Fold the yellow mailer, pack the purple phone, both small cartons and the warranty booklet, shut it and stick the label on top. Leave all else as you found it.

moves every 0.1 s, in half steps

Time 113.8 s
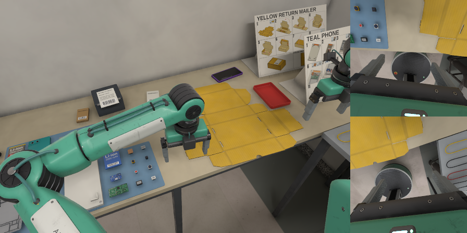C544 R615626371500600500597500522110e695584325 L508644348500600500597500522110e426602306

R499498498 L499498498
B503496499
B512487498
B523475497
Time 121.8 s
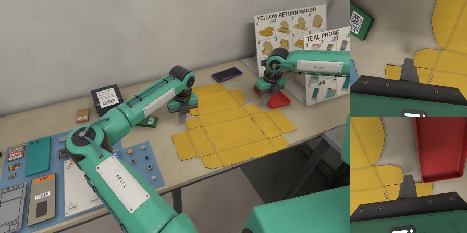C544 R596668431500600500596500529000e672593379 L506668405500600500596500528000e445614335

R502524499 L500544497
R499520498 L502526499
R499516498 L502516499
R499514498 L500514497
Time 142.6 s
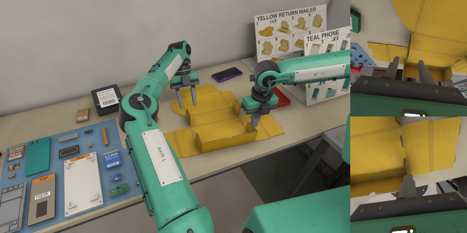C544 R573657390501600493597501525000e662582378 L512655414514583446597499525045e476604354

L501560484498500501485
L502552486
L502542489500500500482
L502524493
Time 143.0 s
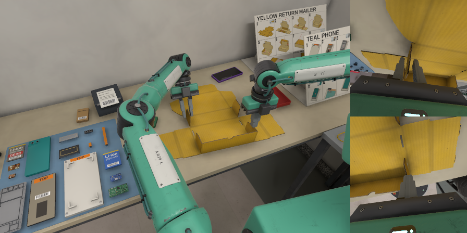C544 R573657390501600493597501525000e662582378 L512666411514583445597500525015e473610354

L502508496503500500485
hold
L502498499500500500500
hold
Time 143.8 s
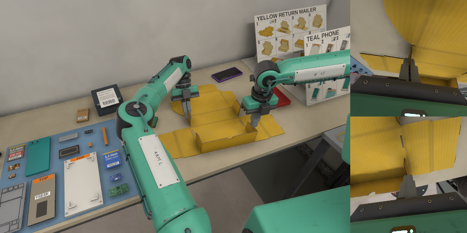C544 R573657390501600493597501525000e662582378 L512667411513585449597500524002e471609353

L502488489540500510500e444458462
L502490489540500510500e451464464
L503490490540500510500e456468465
L503490490540500510500
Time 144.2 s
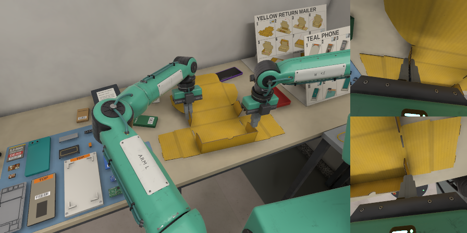C544 R573657390501600493597501525000e662582378 L513665409506597475597500525002e460601345

L502492489540500510500
L502492489540500510500
L503492488540500510500
L503494488540500510500
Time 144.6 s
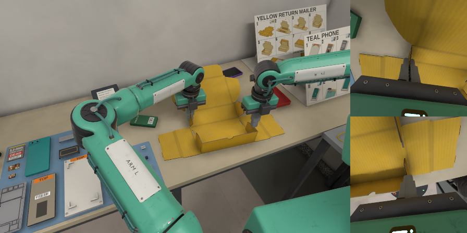C544 R573657390501600493597501525000e662582378 L514663407499600503597501525002e452596337

L503494488540502510500
L503496488540502510500e477482472
L502496486540500510500e482482476
L502498486540500510500
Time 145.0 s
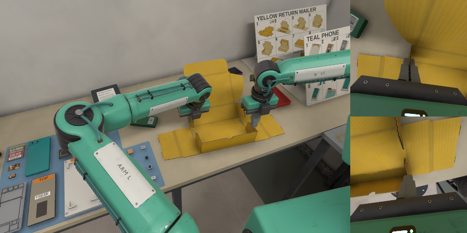C544 R573657390501600493597501525000e662582378 L514662404492595531597500525002e447592331

R500504497 L502498486540500510500
L503500488540500510500
L503500488540500510500
L502502486540502510500
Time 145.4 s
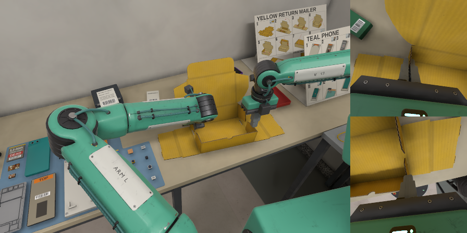C544 R572657390501600493597501525000e662582378 L515663401485581556597500525002e445592328

L502502486540502510500
L503504488538500511500e504520512
L503504490536500511500e506520515
R503500498 L504504492532500509500e506522515
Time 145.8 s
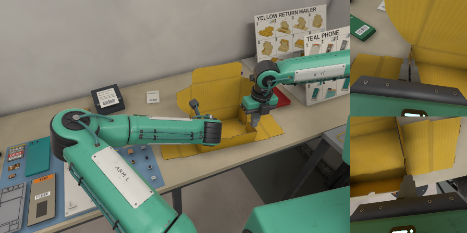C544 R572657390501600493597501525000e662582378 L515663399480562576597500525002e444596330

R506482498506500501500 L502502493
R514464502511500502500 L502500496507502502500
R536464515511500502500e536480481
R562482529e553494480
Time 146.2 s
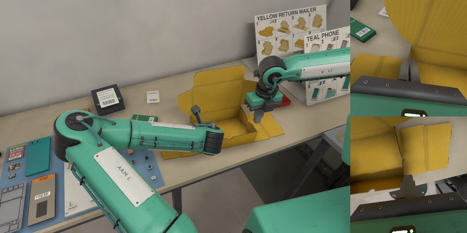C544 R576652391500600499597500525000e666579376 L516664398480556581597500524002e445597330

R577498539503500500500
R586508545
R586518545
R584526545e557528482
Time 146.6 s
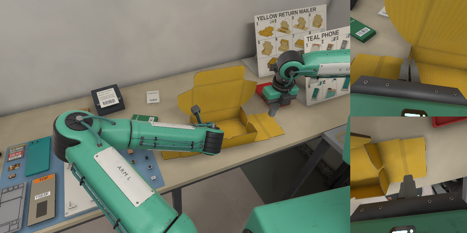C544 R593653400500600500597500525000e681583371 L516664398480556580597500524002e444597330

R584530545e552530483
R577528542e545526484
R550518527
R519504508
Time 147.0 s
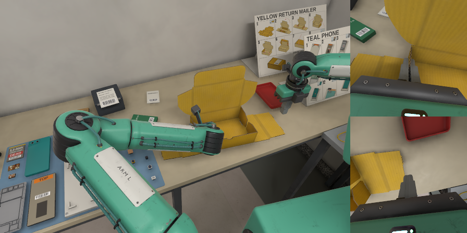C544 R608659409500600500597500525000e691588368 L516664398480556580597500524002e444597330

hold
hold
R499498498
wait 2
R500498500
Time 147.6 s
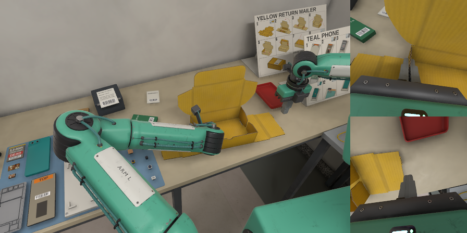C544 R608659409500600500597500525000e691588368 L516664398480556580597500524002e444597330

hold
hold
R499500498
hold
R498510497 L499502498503500500500
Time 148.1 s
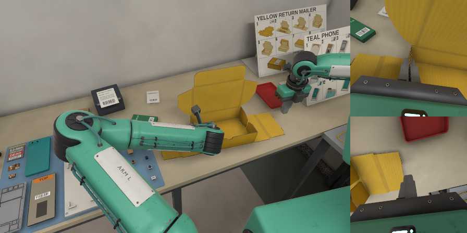C544 R608659409500600500597500525000e691588368 L516664398480556580597500524002e444597330

R498528494500502500500 L497500500503500498500
R498544491 L497502500504500495500
R498550491500504500500
R497546492
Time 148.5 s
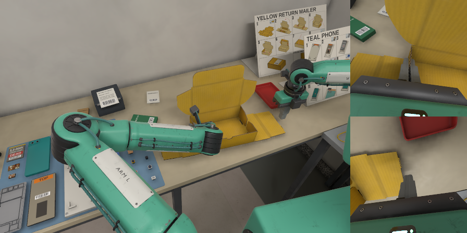C544 R607667408500600500597500523000e690591369 L516664398481556581597497524002e443598329

R499538496
R495524496
R489510496
R486494495498500504500
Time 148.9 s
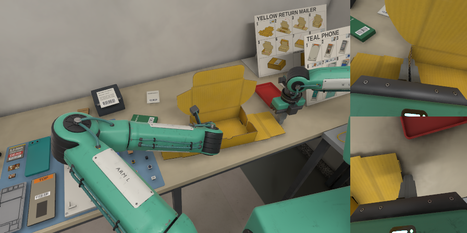C544 R606673407500600500597500523000e689594371 L516664398481556581597497524002e443598329

R488480497498500511500e506496495
R488466497497500520500 L500500500
R485456494495500526500
R480454493492500533500
